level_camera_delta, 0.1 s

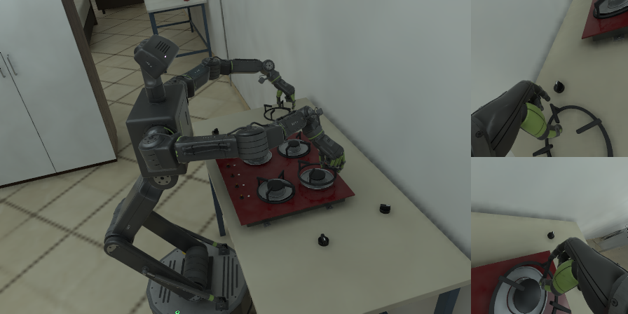R 255 858 1143, -3 100 1, 86 3 -52, 26, tips 13 18 124, 14 74 125, 6 45 63, -10 43 56, -22 42 51. L 160 925 1789, 1 100 0, -86 0 50, 38, tips 15 -10 125, 15 -82 126, 6 -43 74, -10 -40 66, -22 -39 59. Base. Camera 983, -6 56 83, 99 11 0

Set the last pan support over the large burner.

R500503502502501501485t502527493i505474493m500499501r500499500l500500500 L500509500500500500495t499495500i500506500m500500500r500500500l500500499 B500500500
